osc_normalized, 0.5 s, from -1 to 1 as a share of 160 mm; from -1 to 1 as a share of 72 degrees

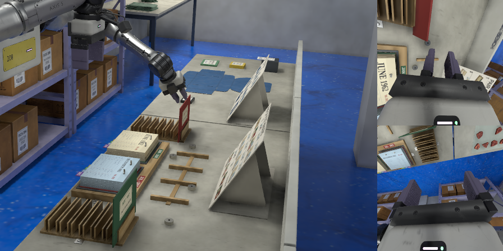R 420 -280 540, 0 0 -100, 0 -100 0, 94. L 487 566 219, 43 40 -81, 88 4 48, 25. Base. Camera 921 -1575 862, -17 93 -33, 98 20 6

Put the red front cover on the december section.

[0.000, 0.000, 0.000, 0.000, 0.000, 0.000, -1.00, 0.034, 0.447, 0.057, -0.140, 0.218, -0.046, 0.48, 0.000, 0.000, 0.000]
